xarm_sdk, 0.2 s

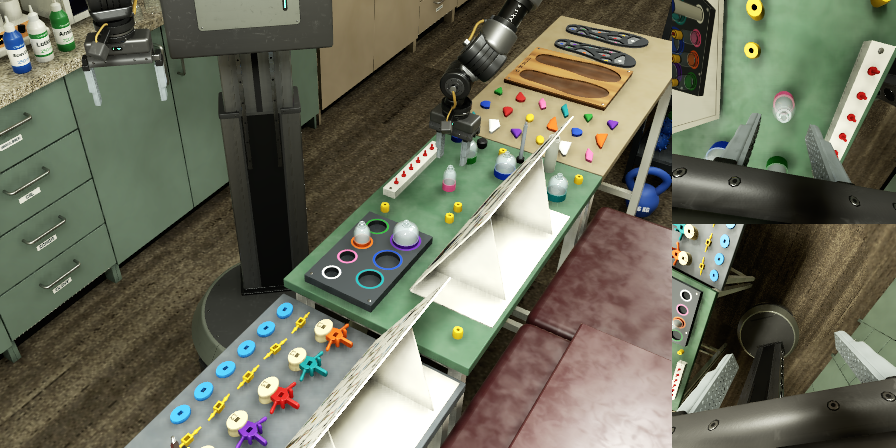R 364 -230 432, 0 0 -100, 0 -100 0, 110. L 175 452 96, 0 0 -100, -67 -74 0, 52. Base. Camera 1623 23 1125, -77 8 -64, 12 99 -2
right.set_servo_cartesian([363.7, -229.9, 432.2, -180.0, 0.0, 0.0])
right.set_gripper_position(850)
left.set_servo_cartesian([175.1, 452.2, 95.9, 179.8, 0.2, -42.1])
left.set_gripper_position(399)
base.move(0.0, 0.0, 0.0)

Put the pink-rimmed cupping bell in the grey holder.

right.set_servo_cartesian([364.3, -230.0, 432.0, -180.0, 0.0, 0.0])
left.set_servo_cartesian([177.8, 450.5, 74.7, 179.8, 0.2, -42.1])
left.set_gripper_position(322)
